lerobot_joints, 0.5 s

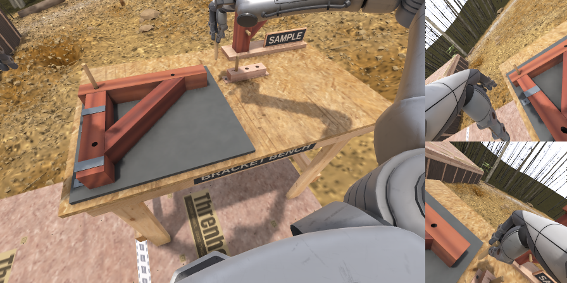R joints 94 76 -94 104 62 -45 61, 758 -319 191, 18 1 -98, 98 9 18, 5, tips 16 38 134, 25 57 136, 6 60 135, -11 53 131. L joints 71 67 -40 126 70 -97 68, 612 235 257, 0 0 -100, -100 0 0, 104, tips 9 10 133, 25 -112 135, 7 -113 135, -11 -113 131. Torso joints 677. Base. Head -23 52. Camera 125 -30 481, 57 -25 -79, -40 -92 0
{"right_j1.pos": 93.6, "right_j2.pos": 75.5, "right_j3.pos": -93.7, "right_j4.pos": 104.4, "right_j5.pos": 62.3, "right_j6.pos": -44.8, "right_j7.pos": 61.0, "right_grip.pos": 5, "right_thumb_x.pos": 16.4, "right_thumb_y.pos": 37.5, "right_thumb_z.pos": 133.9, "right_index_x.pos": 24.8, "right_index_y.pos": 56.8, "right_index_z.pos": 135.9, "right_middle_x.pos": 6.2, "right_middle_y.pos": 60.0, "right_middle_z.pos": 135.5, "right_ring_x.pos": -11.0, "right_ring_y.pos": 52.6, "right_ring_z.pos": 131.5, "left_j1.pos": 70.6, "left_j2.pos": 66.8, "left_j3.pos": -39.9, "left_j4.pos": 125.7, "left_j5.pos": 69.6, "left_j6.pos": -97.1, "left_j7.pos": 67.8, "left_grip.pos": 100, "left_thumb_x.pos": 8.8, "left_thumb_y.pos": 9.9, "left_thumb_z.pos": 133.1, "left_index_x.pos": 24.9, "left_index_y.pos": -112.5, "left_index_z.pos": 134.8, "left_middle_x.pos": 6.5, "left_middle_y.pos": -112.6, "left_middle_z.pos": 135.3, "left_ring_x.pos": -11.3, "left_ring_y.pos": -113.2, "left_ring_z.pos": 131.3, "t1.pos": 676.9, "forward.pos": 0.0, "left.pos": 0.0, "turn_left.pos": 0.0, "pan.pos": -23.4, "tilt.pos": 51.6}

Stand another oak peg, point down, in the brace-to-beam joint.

{"right_j1.pos": 95.7, "right_j2.pos": 63.4, "right_j3.pos": -92.5, "right_j4.pos": 104.7, "right_j5.pos": 58.4, "right_j6.pos": -53.2, "right_j7.pos": 72.2, "right_grip.pos": 0, "right_thumb_x.pos": 16.4, "right_thumb_y.pos": 49.0, "right_thumb_z.pos": 130.9, "right_index_x.pos": 23.2, "right_index_y.pos": 49.4, "right_index_z.pos": 133.1, "right_middle_x.pos": 6.6, "right_middle_y.pos": 56.2, "right_middle_z.pos": 134.1, "right_ring_x.pos": -11.0, "right_ring_y.pos": 53.3, "right_ring_z.pos": 131.5, "left_j1.pos": 70.5, "left_j2.pos": 66.8, "left_j3.pos": -39.9, "left_j4.pos": 125.8, "left_j5.pos": 69.5, "left_j6.pos": -97.0, "left_j7.pos": 67.8, "left_grip.pos": 100, "left_thumb_x.pos": 8.8, "left_thumb_y.pos": 9.9, "left_thumb_z.pos": 133.1, "left_index_x.pos": 24.9, "left_index_y.pos": -112.5, "left_index_z.pos": 134.8, "left_middle_x.pos": 6.5, "left_middle_y.pos": -112.6, "left_middle_z.pos": 135.3, "left_ring_x.pos": -11.3, "left_ring_y.pos": -113.2, "left_ring_z.pos": 131.3, "t1.pos": 677.6, "forward.pos": -0.2, "left.pos": 0.0, "turn_left.pos": 0.0, "pan.pos": -23.3, "tilt.pos": 51.5}
